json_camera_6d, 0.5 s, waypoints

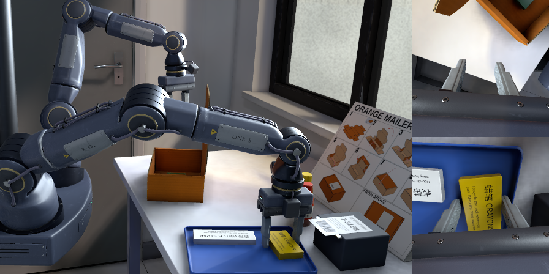R 167 232 1066, -6 96 28, 97 -1 23, 61. L -90 -78 1532, 3 98 21, -80 15 -58, 44. Base. Camera 1328, 5 -96 -28
{"right": {"position": [0.167, 0.232, 1.066], "rotation": [-0.228, -0.286, 0.931, 0.972, -0.009, 0.235], "gripper": 0.061}, "left": {"position": [-0.090, -0.078, 1.532], "rotation": [0.596, 0.151, -0.789, -0.803, 0.150, -0.577], "gripper": 0.044}, "base": [0.000, 0.000, 0.000]}

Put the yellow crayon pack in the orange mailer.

{"right": {"position": [0.167, 0.231, 1.066], "rotation": [-0.227, -0.286, 0.931, 0.972, -0.009, 0.235], "gripper": 0.052}, "left": {"position": [-0.090, -0.078, 1.532], "rotation": [0.596, 0.151, -0.789, -0.803, 0.150, -0.577], "gripper": 0.044}, "base": [0.000, 0.000, 0.000]}
